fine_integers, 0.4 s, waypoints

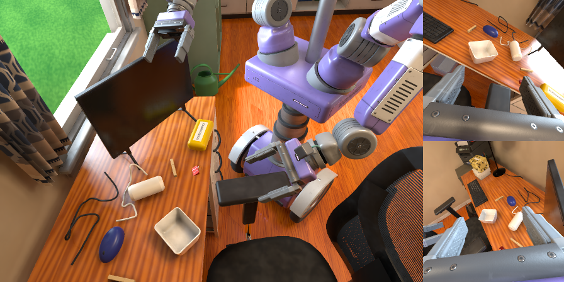R 521 -132 388, 79 45 -42, 40 -89 -19, 94. L 532 224 212, 70 -50 -51, -49 -86 17, 94. Camera 805 412 742, -39 -51 -76, -75 66 -6
52114,-13247,38812,-23359,-3556,-14171,9400,53226,22351,21194,23792,-5132,12749,9400

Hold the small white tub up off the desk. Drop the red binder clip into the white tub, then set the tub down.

53982,-7854,30038,-24866,-2095,-11862,9400,58630,21020,18933,25338,-3599,11862,9400
